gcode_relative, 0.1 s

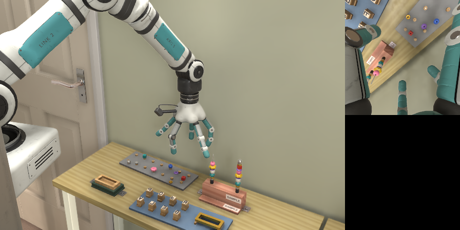R 526 -350 164, -7 -2 -100, 86 -50 -5, 111, tips 0 -67 147, 110 -36 132, 35 49 147, -37 51 147, -111 -36 131. Base. Camera -585 -613 832, 86 25 -44, 28 -96 0

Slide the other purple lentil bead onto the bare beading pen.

G91 G1 X3.1 Y7.1 Z-11.5 A0.0 B0.7 C1.3 S93.4
M100 (thumb) 0.0 2.6 0.0
M100 (middle) -2.0 -3.1 0.0
M100 (ring) 2.2 -2.8 -0.1
